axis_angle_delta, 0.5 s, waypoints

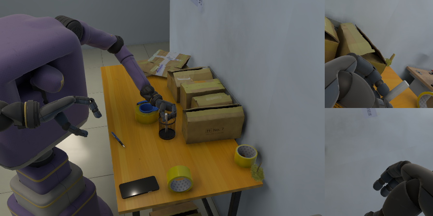R 550 -143 489, 71 33 -62, 11 82 56, 39, tips 17 13 106, 26 68 106, 7 68 106. L 455 400 118, 54 -77 -34, -82 -57 -2, 3, tips 15 -17 107, 26 -36 97, 7 -36 97. Camera 1017 -539 940, -44 69 -57, 85 53 -1

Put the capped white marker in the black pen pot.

right position: 0.0 0.0 0.0; rotation: 0.97 0.06 0.24 0.1; gripper: 3.9; thumb: 0.0 0.0 0.0; index: 0.0 0.0 0.0; middle: 0.0 0.1 0.0
left position: 0.0 0.0 0.0; gripper: 3.2; thumb: 0.1 0.9 -0.1; index: 0.0 -2.3 0.7; middle: 0.0 -2.2 0.7
